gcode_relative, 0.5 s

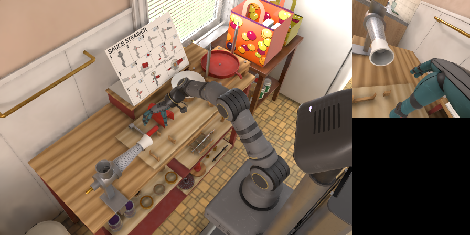R 570 37 172, -7 31 -95, 69 70 18, 80, tips 12 -7 104, 18 86 105, 4 86 106. Base. Camera -33 582 1220, 42 -47 -78, -74 -67 1

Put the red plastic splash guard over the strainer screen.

G91 G1 X27.7 Y-51.0 Z-15.5 A-19.7 B-9.4 C24.1 S80.2
